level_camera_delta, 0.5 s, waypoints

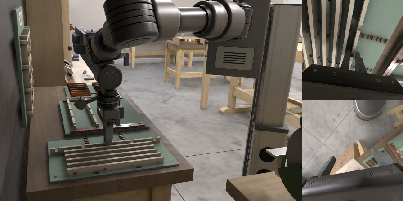R 46 173 1638, 0 100 0, -21 0 -98, 110. L -116 416 880, 0 100 0, -32 0 95, 15. Camera 437, 1 30 95, 100 -4 0

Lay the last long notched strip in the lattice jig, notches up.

R500500500500500500500 L500502500500500500485
